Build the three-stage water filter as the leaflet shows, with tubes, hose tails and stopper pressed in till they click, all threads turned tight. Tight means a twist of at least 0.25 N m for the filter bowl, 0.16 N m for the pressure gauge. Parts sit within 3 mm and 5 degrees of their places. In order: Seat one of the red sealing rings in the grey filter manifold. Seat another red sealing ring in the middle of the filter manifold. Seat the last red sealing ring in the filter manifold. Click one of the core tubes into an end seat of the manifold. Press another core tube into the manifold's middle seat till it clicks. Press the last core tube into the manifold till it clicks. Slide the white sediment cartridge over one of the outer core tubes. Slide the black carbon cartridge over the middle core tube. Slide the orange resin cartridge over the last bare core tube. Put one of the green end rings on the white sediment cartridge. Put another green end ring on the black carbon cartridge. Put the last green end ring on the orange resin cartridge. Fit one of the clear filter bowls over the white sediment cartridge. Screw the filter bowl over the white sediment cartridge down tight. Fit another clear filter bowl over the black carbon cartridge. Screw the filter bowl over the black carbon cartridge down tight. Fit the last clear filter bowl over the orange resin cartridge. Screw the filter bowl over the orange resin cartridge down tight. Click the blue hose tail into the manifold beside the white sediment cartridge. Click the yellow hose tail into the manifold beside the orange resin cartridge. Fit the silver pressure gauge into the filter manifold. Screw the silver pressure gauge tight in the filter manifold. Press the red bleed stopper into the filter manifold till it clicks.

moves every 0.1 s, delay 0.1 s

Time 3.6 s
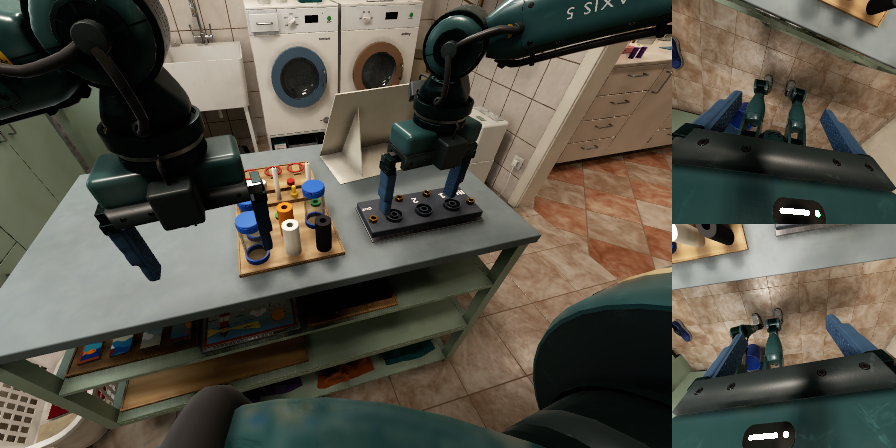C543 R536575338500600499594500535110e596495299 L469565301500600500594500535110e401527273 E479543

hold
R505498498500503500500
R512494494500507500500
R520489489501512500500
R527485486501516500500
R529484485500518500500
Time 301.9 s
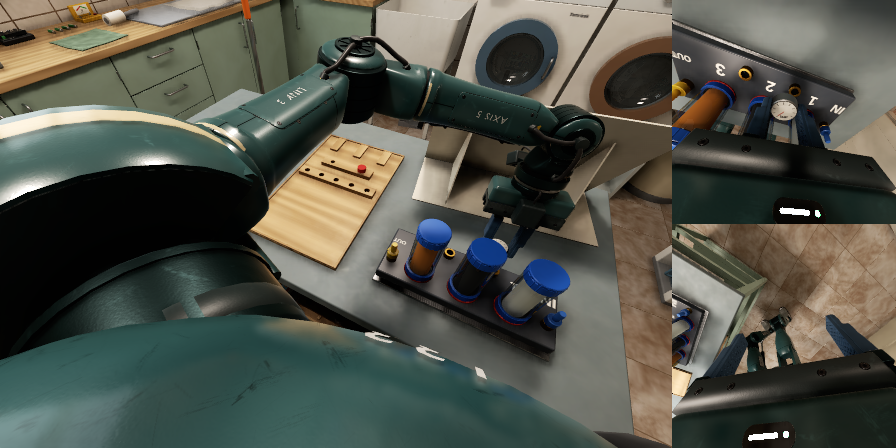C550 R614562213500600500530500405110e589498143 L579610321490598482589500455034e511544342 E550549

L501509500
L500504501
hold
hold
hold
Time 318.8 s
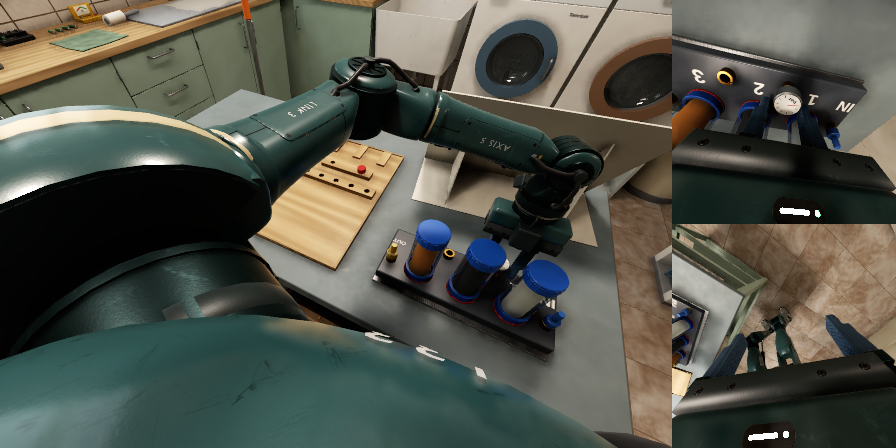C550 R614562213500600500530500405110e590498143 L578617317490598482587500450039e511547341 E550549

L510500507
L511500511
L510500512
L503499510
L495499507
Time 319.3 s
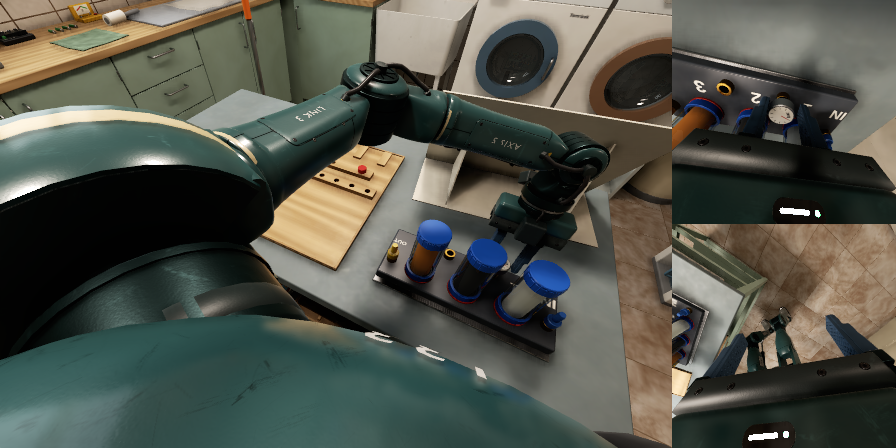C550 R614562213500600500530500405110e590498143 L581617322489598482587500450039e514548340 E550549

L489499500
L489500493
L488500489
L489501489
L497501490
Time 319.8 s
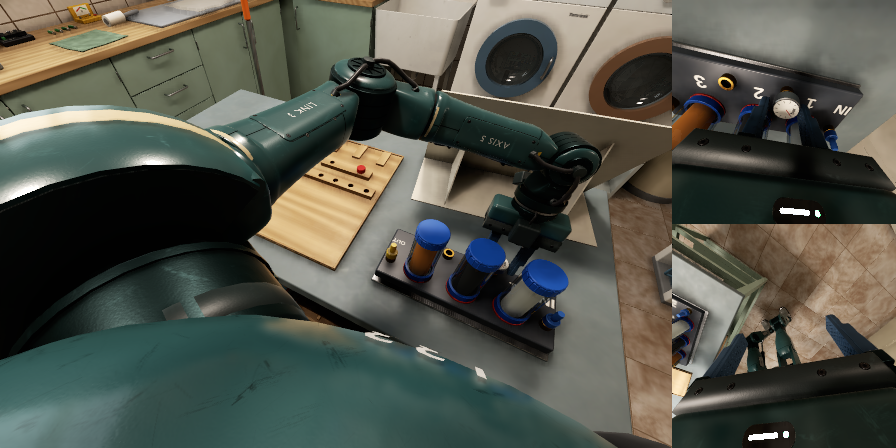C549 R614562213500600500530500405110e589498143 L577617319491598482587499450040e509547342 E550549

L505501493
L510501500
L510500507
L511500511
L510500512
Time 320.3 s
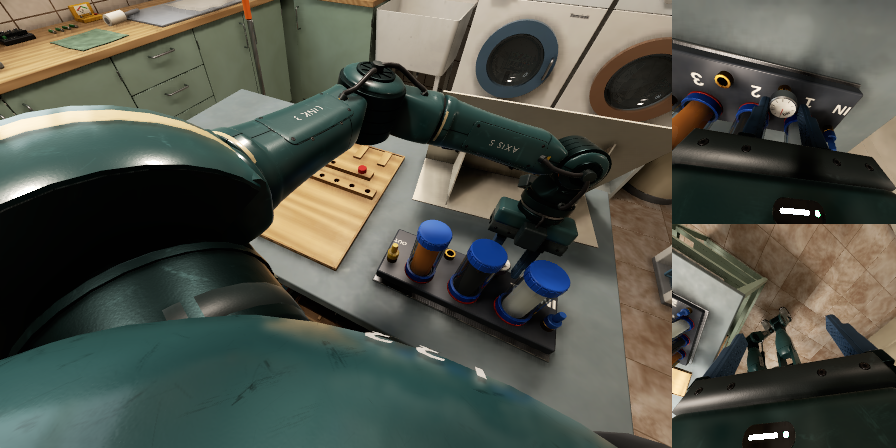C550 R614562213501600500530500405110e590498143 L580617320489598482587501450040e514548340 E550549

L503499510
L494499507
L490499501
L490500493
L488500489
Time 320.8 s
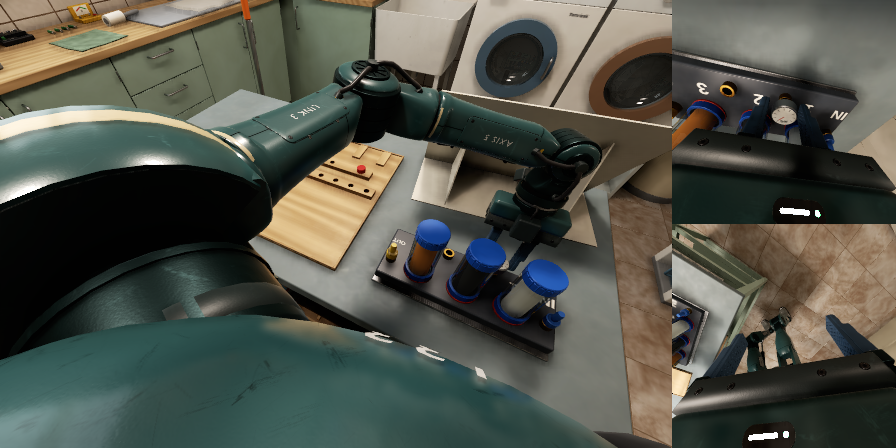C550 R614562213500600500530500405110e589498143 L579617321491598482587499450040e510548342 E550549

L489501488
L496501490
L505501493
L510501500
L511500507
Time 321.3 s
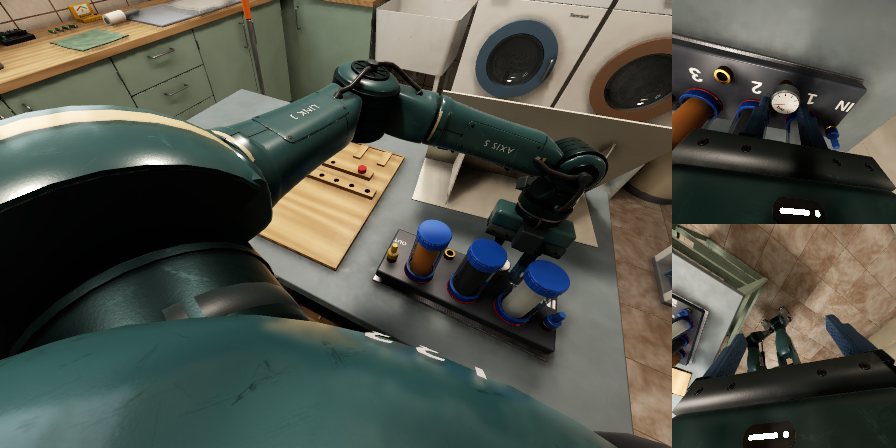C550 R614562213500600500530500405110e590498143 L579617317489598482587500450040e511548341 E550549

L511499511
L509499511
L503499510
L495499507
L490499501
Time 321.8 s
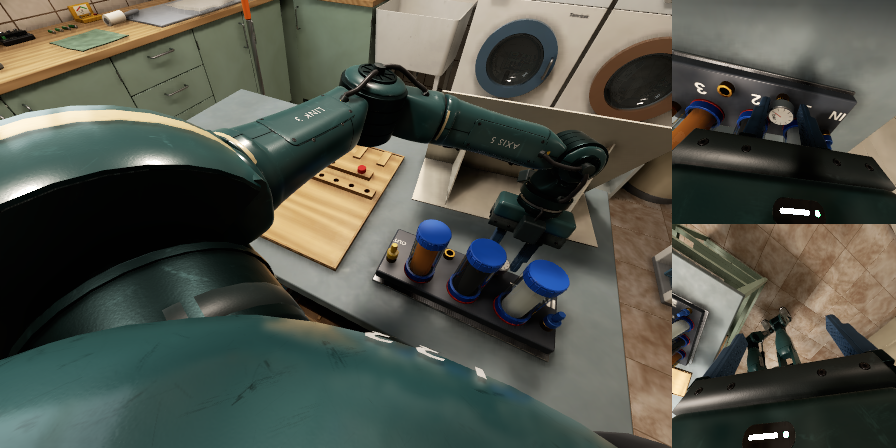C550 R614562213500600500530500405110e589498143 L580617323490598482587500450039e512548341 E550549

L489500493
L488500489
L489500488
L497500490
L505500494
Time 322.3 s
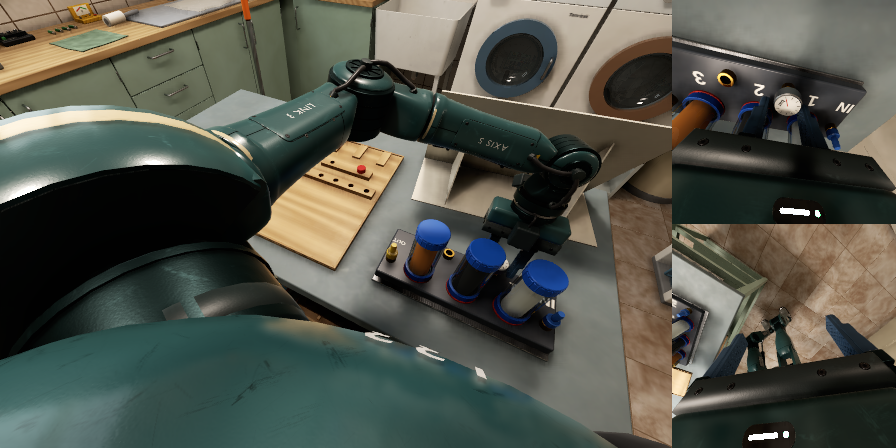C550 R614562213500600500530500405110e589498143 L577617318490598482587499450039e510548342 E550549

L510501500
L510500507
L511500510
L510500512
L503500510
